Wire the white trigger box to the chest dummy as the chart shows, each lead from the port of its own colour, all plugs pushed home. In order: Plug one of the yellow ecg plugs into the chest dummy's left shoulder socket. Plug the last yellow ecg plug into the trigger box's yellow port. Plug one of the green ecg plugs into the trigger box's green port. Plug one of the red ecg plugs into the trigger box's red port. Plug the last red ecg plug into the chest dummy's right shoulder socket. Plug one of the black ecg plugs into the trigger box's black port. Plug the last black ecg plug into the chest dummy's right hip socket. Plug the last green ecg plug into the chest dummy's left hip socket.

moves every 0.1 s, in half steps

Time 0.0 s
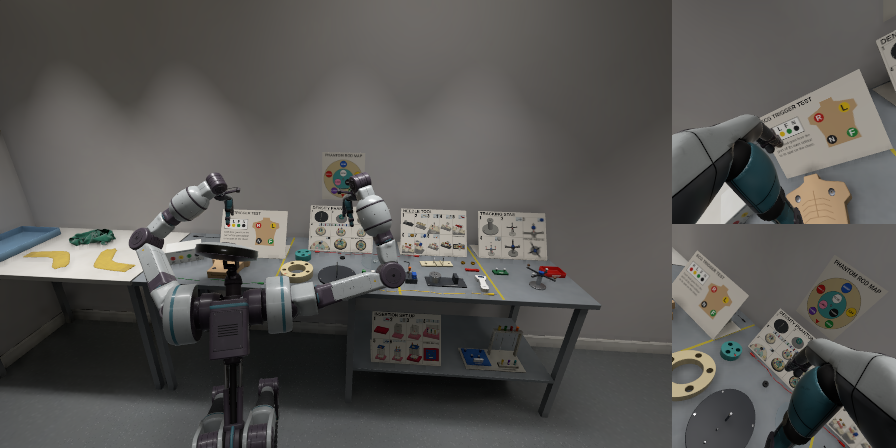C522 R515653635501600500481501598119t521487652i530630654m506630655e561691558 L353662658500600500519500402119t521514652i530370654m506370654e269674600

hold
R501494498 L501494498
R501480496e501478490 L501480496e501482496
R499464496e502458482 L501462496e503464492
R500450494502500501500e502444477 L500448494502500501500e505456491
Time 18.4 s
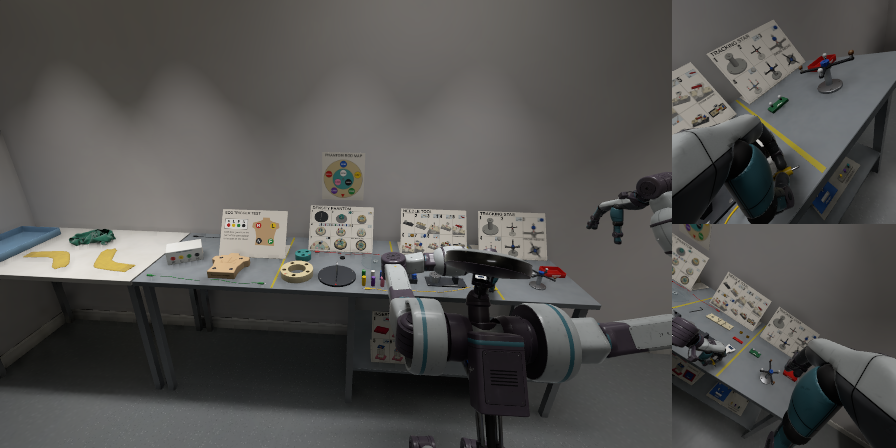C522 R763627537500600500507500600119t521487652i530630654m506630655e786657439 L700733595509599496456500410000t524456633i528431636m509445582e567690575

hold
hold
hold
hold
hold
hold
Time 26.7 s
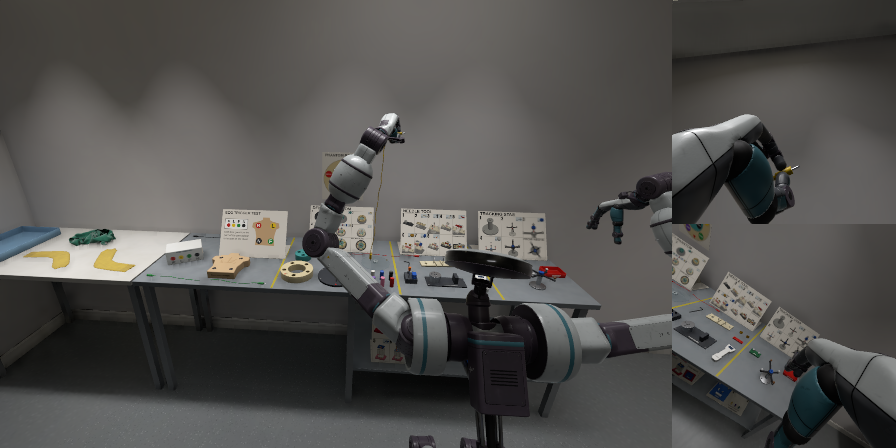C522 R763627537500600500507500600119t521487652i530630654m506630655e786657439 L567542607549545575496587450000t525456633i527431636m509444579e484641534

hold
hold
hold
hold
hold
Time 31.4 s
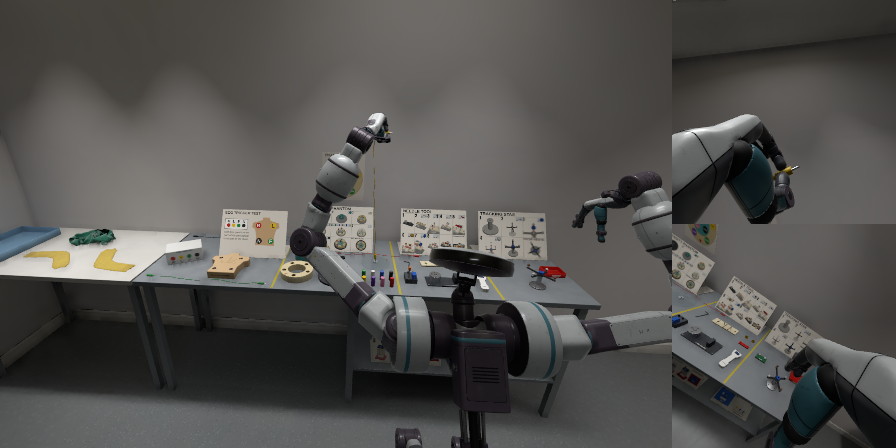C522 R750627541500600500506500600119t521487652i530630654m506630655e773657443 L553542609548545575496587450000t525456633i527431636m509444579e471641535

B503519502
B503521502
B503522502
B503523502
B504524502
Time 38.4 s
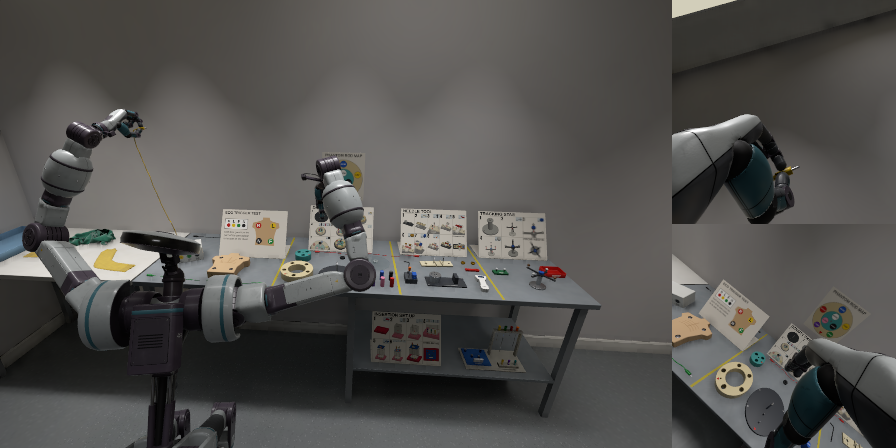C522 R481627592500600500489500599119t521487652i530630654m506630655e521657500 L275542627535545582505587450000t525456633i527431636m509444579e207641540

B502512501
B501511501
B501509501
B501508501
B501506501
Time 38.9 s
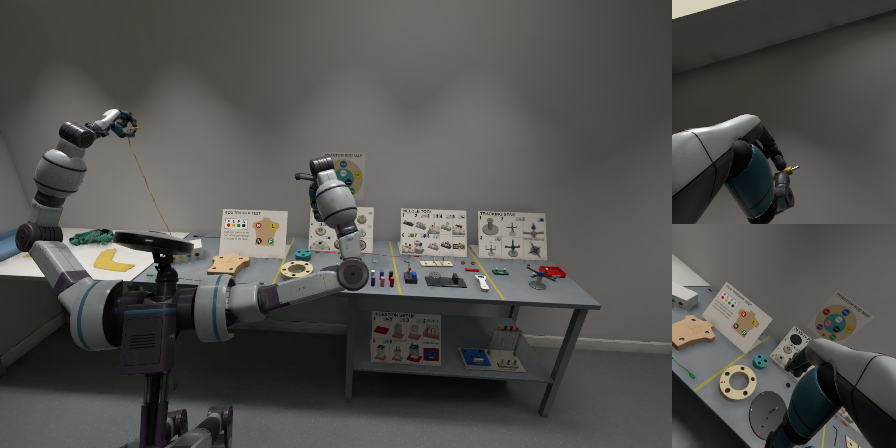C522 R475627593500600500489500599119t521487652i530630654m506630655e515657501 L269542626535545582505587450000t525456633i527431636m509444579e201641540

B501505500
B501503500
B500502500
hold
hold
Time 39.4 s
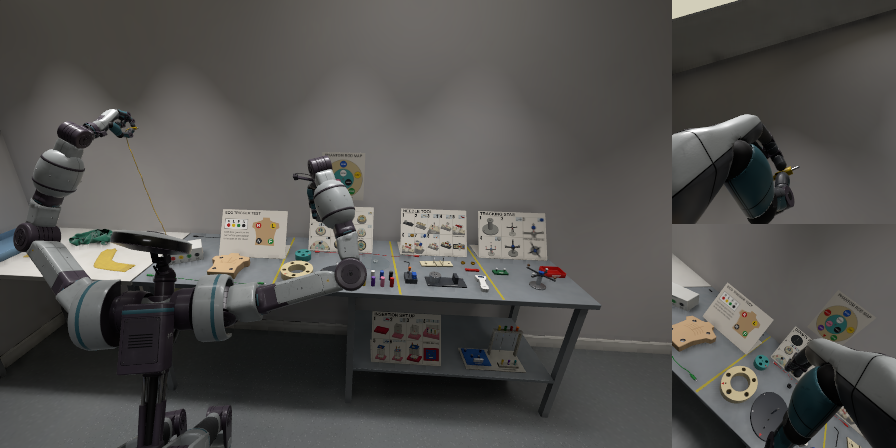C522 R473627593500600500489500599119t521487652i530630654m506630655e513657501 L267542627535545582505587450000t525456633i527431636m509444579e200641540

hold
hold
hold
hold
hold
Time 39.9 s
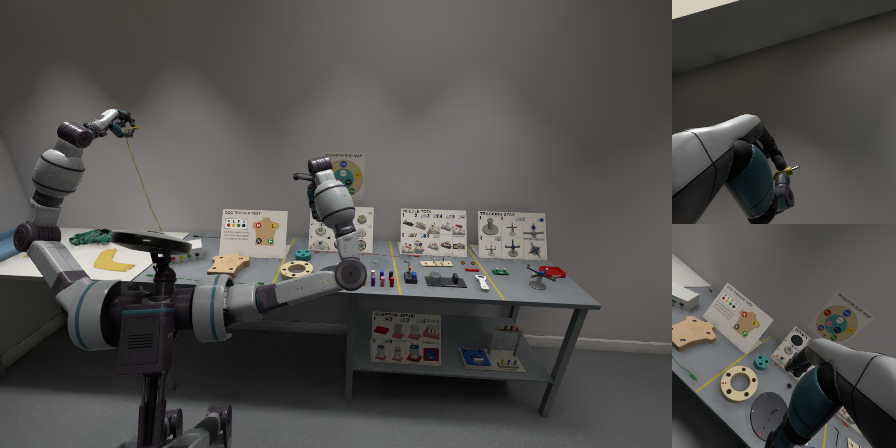C522 R473627593500600500489500599119t521487652i530630654m506630655e513657501 L267542627535545582505587450000t525456633i527431636m509444579e200641540

hold
hold
hold
hold
hold
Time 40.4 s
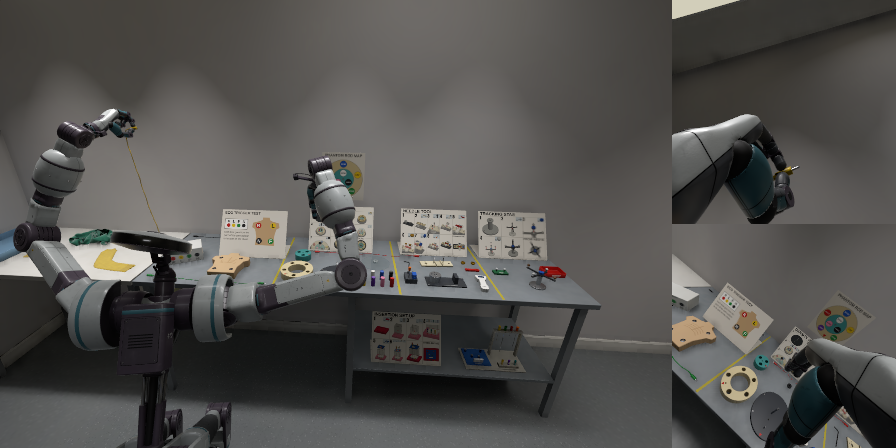C522 R473627593500600500489500599119t521487652i530630654m506630655e513657501 L267542626535545582505587450000t525456633i527431636m509444579e200641540

hold
hold
hold
hold
hold
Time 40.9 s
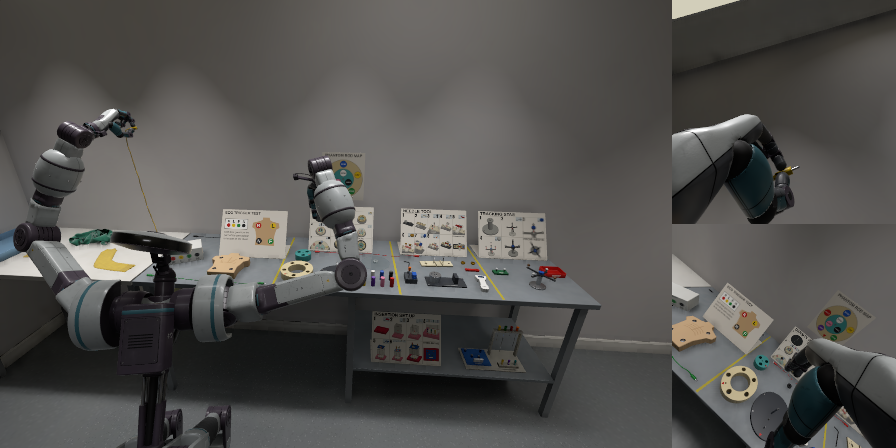C522 R473627593500600500489500599119t521487652i530630654m506630655e513657501 L267542626535545582505587450000t525456633i527431636m509444579e200641540

hold
hold
hold
hold
hold
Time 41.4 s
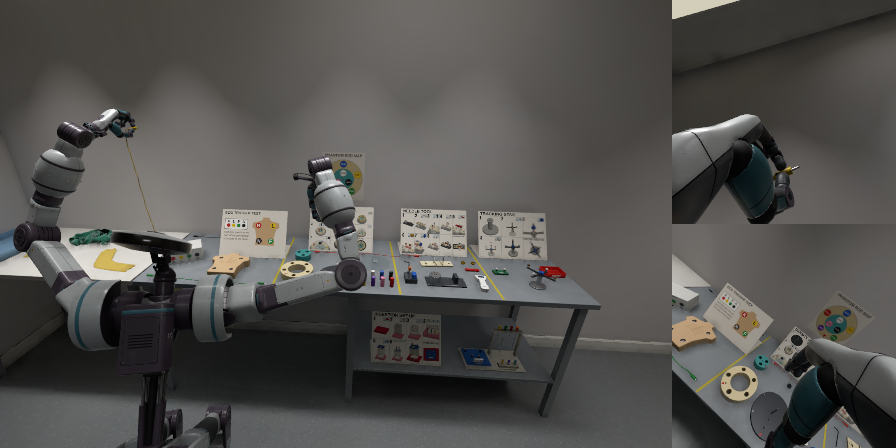C522 R473627593500600500489500599119t521487652i530630654m506630655e513657501 L267542626535545582505587450000t525456633i527431636m509444579e200641540

hold
hold
hold
hold
hold
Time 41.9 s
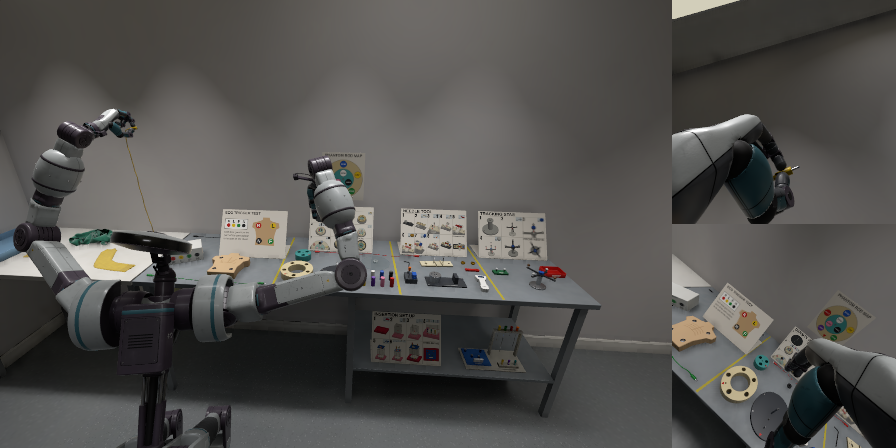C522 R473627593500600500489500599119t521487652i530630654m506630655e513657501 L267542626535545582505587450000t525456633i527431636m509444579e200641540

hold
hold
hold
hold
hold
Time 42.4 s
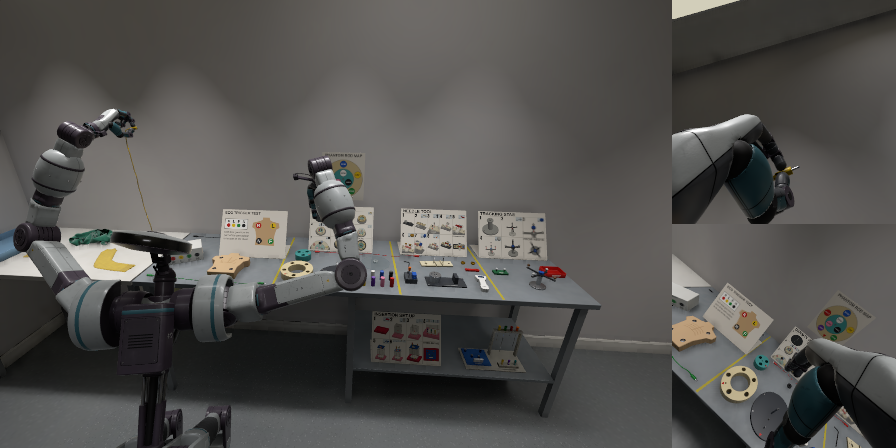C522 R473627593500600500489500599119t521487652i530630654m506630655e513657501 L267542626535545582505587450000t525456633i527431636m509444579e200641540

hold
hold
hold
hold
hold
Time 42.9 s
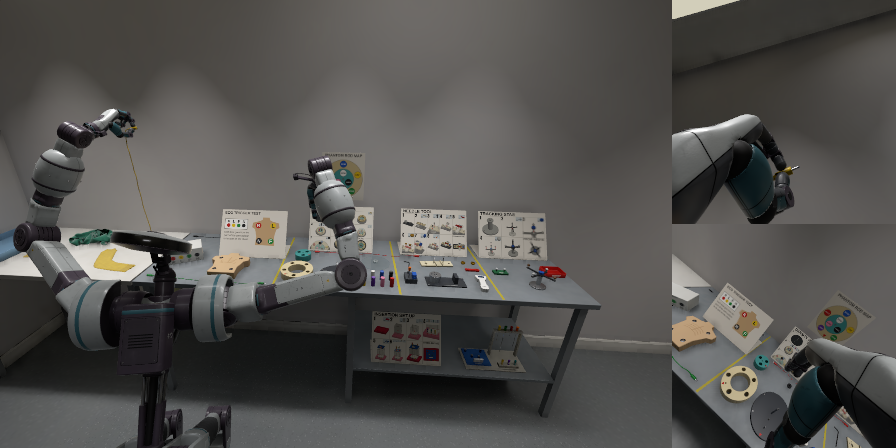C522 R473627593500600500489500599119t521487652i530630654m506630655e513657501 L267542626535545582505587450000t525456633i527431636m509444579e200641540

hold
hold
hold
hold
hold
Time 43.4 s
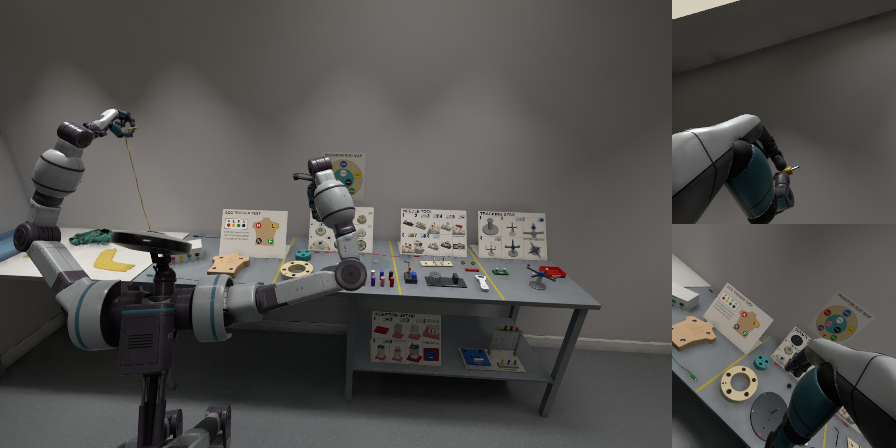C522 R473627593500600500489500599119t521487652i530630654m506630655e513657501 L267542626535545582505587450000t525456633i527431636m509444579e200641540

hold
hold
Lt500494498i502508495
hold
hold
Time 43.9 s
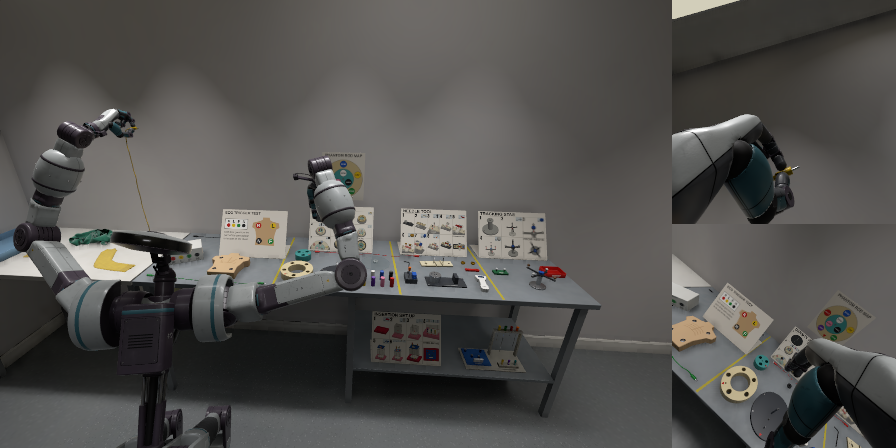C522 R473627593500600500489500599119t521487652i530630654m506630655e513657501 L267542626535545582505587450000t525456633i528432636m509444579e200641540

hold
hold
hold
hold
hold
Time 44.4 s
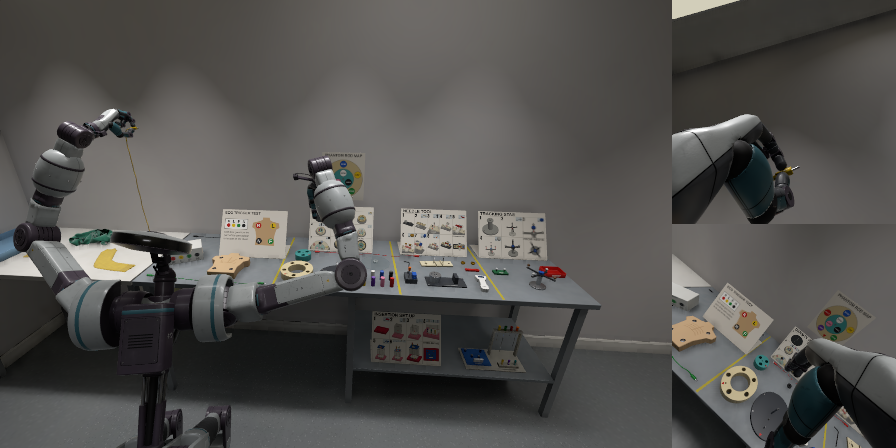C522 R473627593500600500489500599119t521487652i530630654m506630655e513657501 L267542626535545582505587450000t524456633i528432636m509444579e200641540

hold
hold
hold
hold
hold
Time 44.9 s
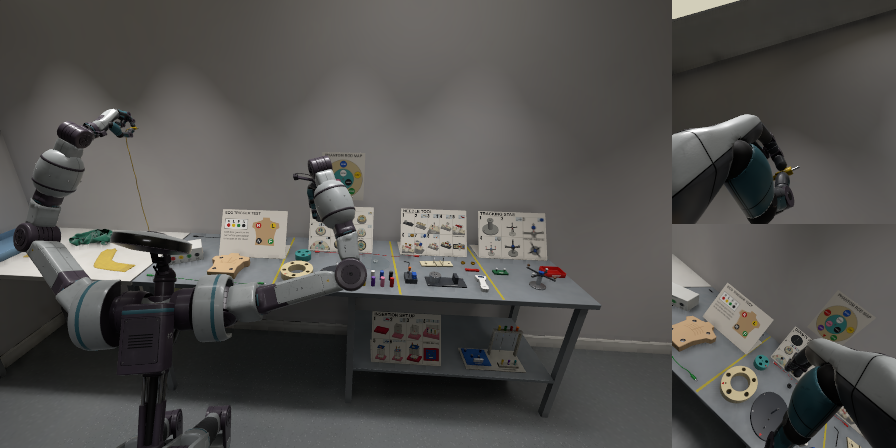C522 R473627593500600500489500599119t521487652i530630654m506630655e513657501 L267542626535545582505587450000t524456633i528432636m509444579e200641540

hold
hold
hold
hold
hold
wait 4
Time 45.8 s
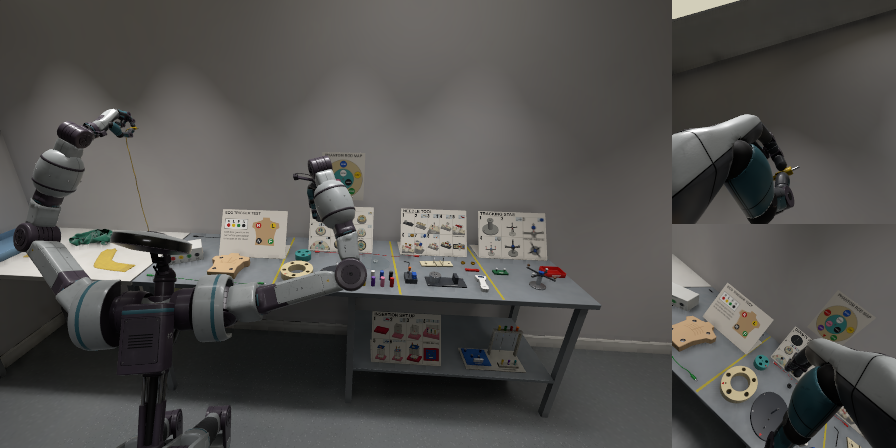C522 R473627593500600500489500599119t521487652i530630654m506630655e513657501 L267542626535545582505587450000t524456633i528432636m509444579e200641540

hold
hold
hold
L503516516500506500500
L507532530500510500500
L507542542500512500500t500493497
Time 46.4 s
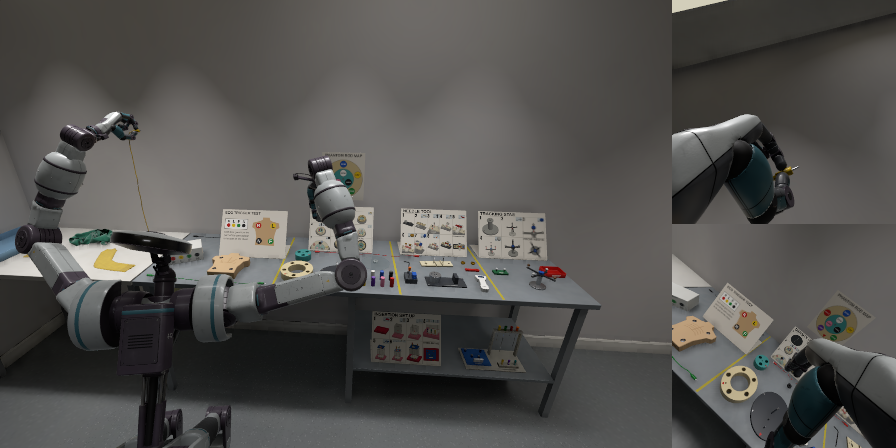C522 R473627593500600500489500599119t521487652i530630654m506630655e513657501 L268546630539545581503587450000t524456633i528432636m509444579e199644541

L507542542500514500500
L508544539500514500500
L508546532500512500500
L508552526497510501500e489532501
L507560522496508501500
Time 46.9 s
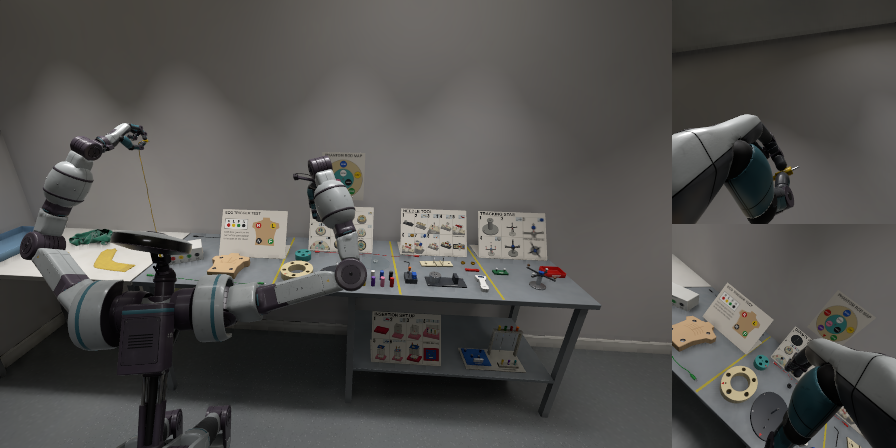C522 R473627593500600500489500599119t521487652i530630654m506630655e513657501 L271559639547546575497586449000t524456633i528432636m509444579e198653544

L507566511496504501500
L504570506496502501500
L506568502494500500500
L510568501494500500500t501494497i501507495e479532480
L520568503493500502500e484524484
